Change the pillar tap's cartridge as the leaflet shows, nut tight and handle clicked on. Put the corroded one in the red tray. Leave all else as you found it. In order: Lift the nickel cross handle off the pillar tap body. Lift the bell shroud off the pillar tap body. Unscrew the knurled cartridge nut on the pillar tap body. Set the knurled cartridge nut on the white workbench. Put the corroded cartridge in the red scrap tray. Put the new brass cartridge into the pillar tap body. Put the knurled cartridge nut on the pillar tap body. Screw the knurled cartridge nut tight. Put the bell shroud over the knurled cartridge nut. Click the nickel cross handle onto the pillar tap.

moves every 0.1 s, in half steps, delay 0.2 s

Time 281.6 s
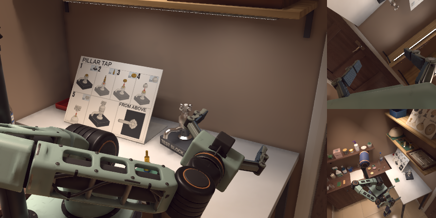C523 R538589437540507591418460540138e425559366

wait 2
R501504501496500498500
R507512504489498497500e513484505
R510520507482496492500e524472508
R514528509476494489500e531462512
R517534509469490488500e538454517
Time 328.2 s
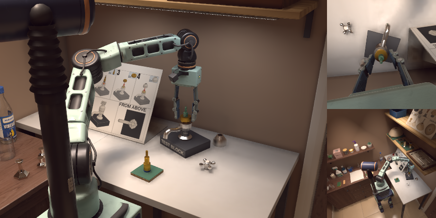C523 R520637568500600500412500548053e439583540

R500500500500544500500
R500500500499522502500
hold
hold
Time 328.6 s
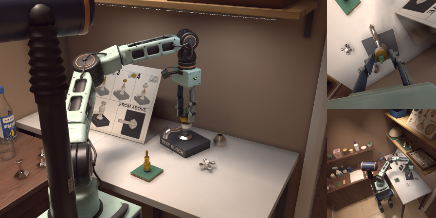C523 R520637568500600500445500584053e439587542

R500500500500498500460
R500500500501498498460
R500500500501500498460
R500500500500500500460e501506503
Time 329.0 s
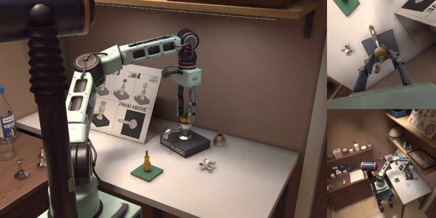C523 R521637568500600500445500584051e440587542

R499500502499500502490e503506504
R500500500500500500490e502500501
R500500500500492500490e500500500
R499500502500454500500e500492496
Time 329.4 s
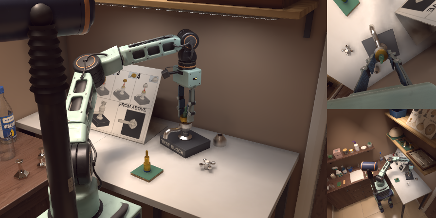C523 R521637568500600500445500584042e439588543

R499500502500414500500
R500500500500396500500e500476488
R500500500500392500500
R500500500500394500500e500476488
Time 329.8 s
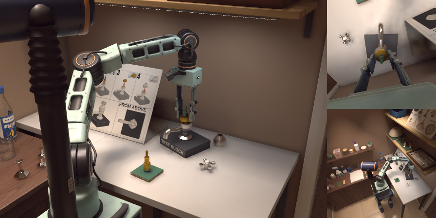C523 R521637568500600500415500552042e439585541

R500500500500394500500
R500500500500394500500
R500500500500394500500e502476485
R500500500500392500500
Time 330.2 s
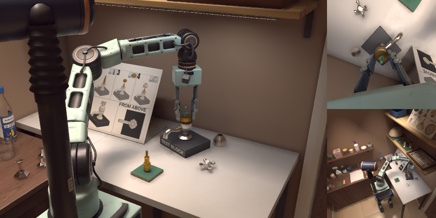C523 R520637568500600500404500473042e439580539

R502500501500392500500
R502500501500394500500e505474482
R502500501500394500500
R502500501500392500500
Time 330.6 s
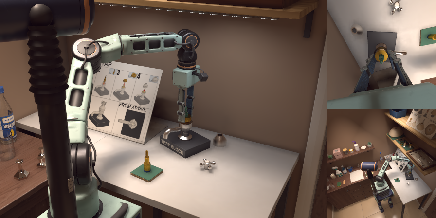C523 R520637568500600500454500411042e440573535

R502500501500394500500e509476480
R502500501500392500500
R502500501500394500500
R502500501500394500500e511478481
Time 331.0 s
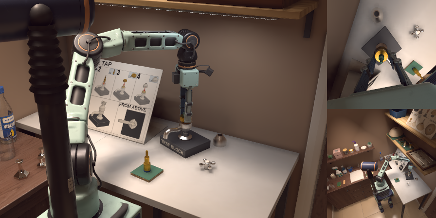C523 R520637568500600500534500406042e442567530

R502500501501392498500
R502500501501392498500
R501502503500392500500
R501502503500394500500e513484480
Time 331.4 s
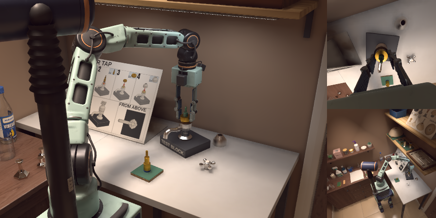C523 R520637568500600500592500460042e444562525

R501502503501392498500
R501502503501392498500
R501502503501392498500
R501502503501392498500e513486480
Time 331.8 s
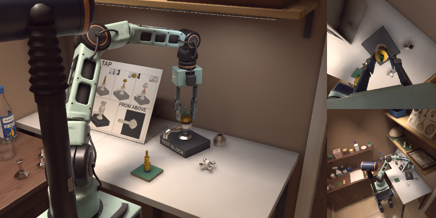C523 R520637568500600500592500539042e448557520

R501502503500396500500
R501500503500424500500
R499500502502454501500
R500500500502480501500
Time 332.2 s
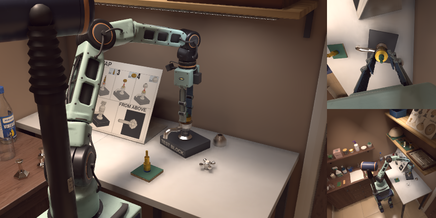C523 R520637568500600499538501593042e452554516

hold
hold
R499500502501500498511
hold
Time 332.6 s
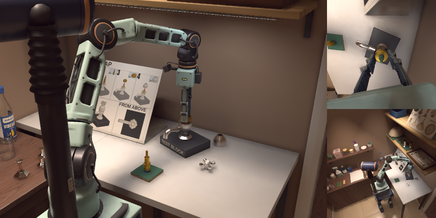C523 R521637568500600500525500597042e453553514

R500500500
hold
R500500500500508500500
R500500500499546502500
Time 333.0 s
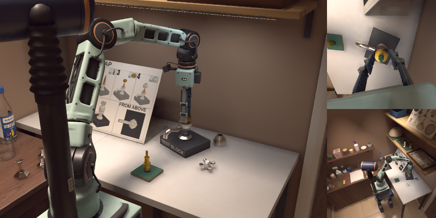C523 R520637568500600500525500597053e452553514

R500500500501586503500e487512520
R500500500502604501500
R498500499500606500500
R500500500500608500500
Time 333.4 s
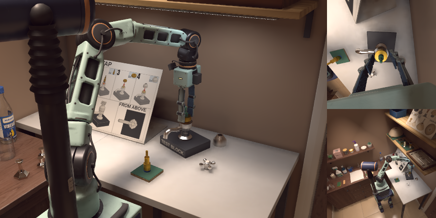C523 R521637568500600500564500577053e451555516

R502500501500608500500e483522527
R500500500500606500500
R499502502499606502500
R500500500499606502500e488524525
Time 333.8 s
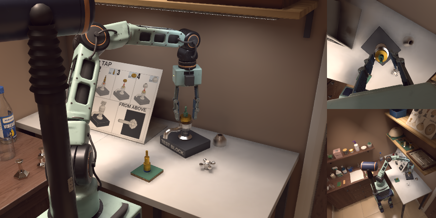C523 R521637568500600500600500505053e447558521

R500500500500608500500
R498500499500606500500
R500502500502608501500e488528525
R502502501502608501500
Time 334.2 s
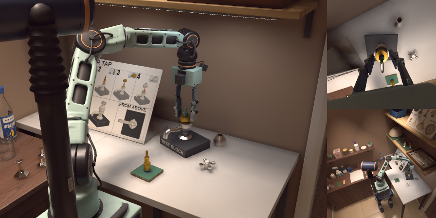C523 R520637568500600500573500431053e444563526

R500500500500606500500
R500498500500608500500e492528523
R499500502500604500500
R500502500500608500500e495530522
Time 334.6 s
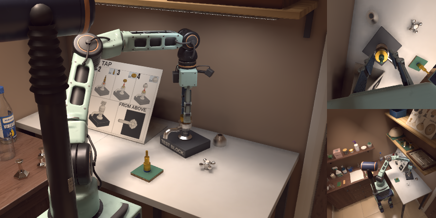C523 R521637568500600500499500400053e441568531

R501502498502608501500
R500502500502608501500e498530520
R500500500499608502500
R500500500500608500500e501528519
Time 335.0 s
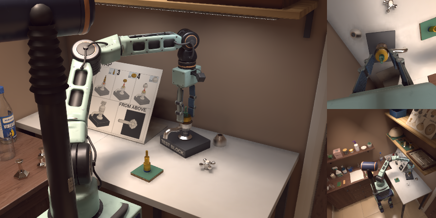C523 R521637568500600500427500432053e439574535

R501500498500610500500
R498500499500608500500e498528515
R500500500500606500500
R500502500502606501500e502526513
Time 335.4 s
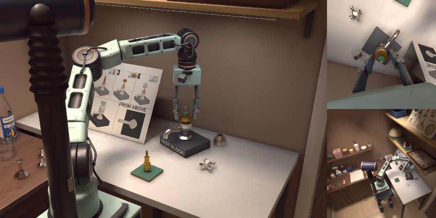C523 R520637568500600500400500509053e439581539

R500500500502602501500
R502500501500576500500
R500500500500544500500
R500502500500520500500
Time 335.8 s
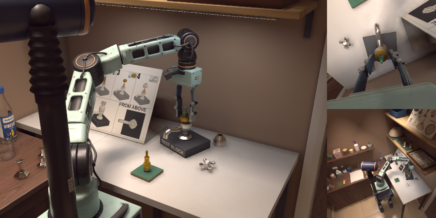C523 R520637568500600500434500575053e439586542

hold
R500500500
R500500500500500500460
R500500500500500500460
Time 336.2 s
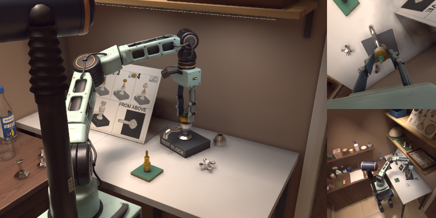C523 R520637568500600500445500584053e439587542

R500500500500500500460
R500500500500500500460
R499500502500500500490
R499500502500500500490
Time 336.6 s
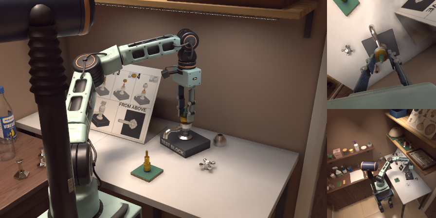C523 R521637568500600500446500584042e439587542

R499500502500492500490e503504504
R500500500500456500500e503496499
R500500500500420500500
R499500502500404500500e499478490
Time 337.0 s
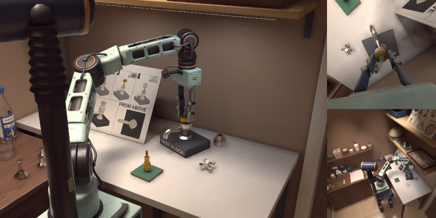C523 R521637568500600500440500580042e439587543

R499500502500402500500
R500500500500400500500e500478488
R500500500500400500500
R500500500498402499500
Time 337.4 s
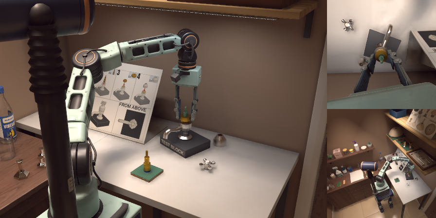C523 R521637568500600500402500520042e439583540

R500500500500400500500e501478487
R500500500500400500500
R500500500500402500500
R502500501500400500500e503474483
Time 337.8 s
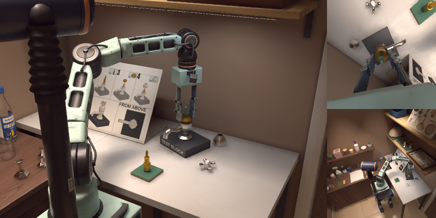C523 R520637568500600500415500447042e439578537

R502500501500400500500
R502500501500400500500
R502500501500404500500e506478481
R502496501500428500500
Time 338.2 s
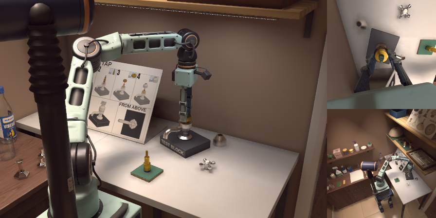C523 R520637568500600500475500403042e440572534

R502492501500458500500
R502492501501480498500
hold
R500500500500500500500
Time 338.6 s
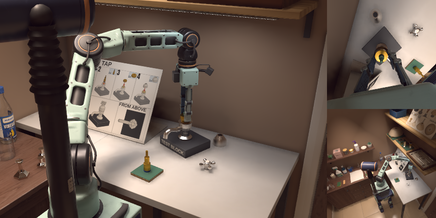C523 R521636568500600500522500402042e442568530

hold
R500498500
R498490499
R498482499
